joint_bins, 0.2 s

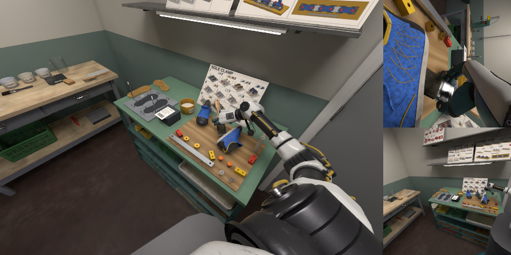R joints 10 56 83 89 -54 -97, 509 -504 90, 58 -21 -79, 37 93 2, 45, tips 15 16 124, 24 75 125, 6 76 125, -10 43 56, -22 42 51. Torso joints 415. Base. Head -30 45. Camera 63 -47 670, 61 -35 -71, -50 -87 0

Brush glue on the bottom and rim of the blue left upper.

147 121 100 129 115 107 80 128 128 128 128 128 128 128 128 128 128 128 128 128 128 128 128 128 128 128 128 128
